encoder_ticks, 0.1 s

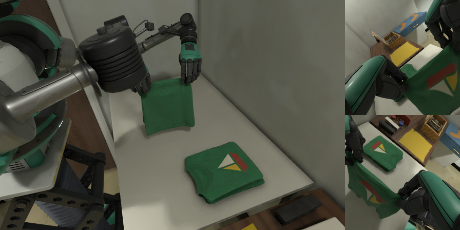R joints 102 -13 -93 82 -90 110 -6, 356 149 1069, 9 24 -97, 20 -95 -22, 2, tips 15 35 125, 22 50 126, 4 52 125, -13 48 122, -28 49 109. L joints 61 29 -32 68 99 -105 -65, 503 152 1068, -17 -19 -97, 16 96 -22, 3, tips 15 -36 125, 22 -53 127, 3 -54 126, -13 -48 122, -27 -49 109. Torso joints 326. Base. Camera 330 -482 1419, 14 78 -62, 97 -24 -8
3212,1904,993,2984,1022,3299,1984,2,15,35,125,22,50,126,4,52,125,-13,48,122,-28,49,109,2741,2382,1682,2822,3174,851,1314,3,15,-36,125,22,-53,127,3,-54,126,-13,-48,122,-27,-49,109,326,0,0,2048

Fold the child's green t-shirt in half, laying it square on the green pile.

3212,1905,993,2985,1022,3299,1984,0,20,75,103,18,27,114,5,41,120,-13,47,122,-28,50,109,2741,2382,1682,2822,3174,850,1314,0,21,-76,104,18,-28,114,5,-43,120,-13,-47,122,-28,-49,109,326,0,0,2048
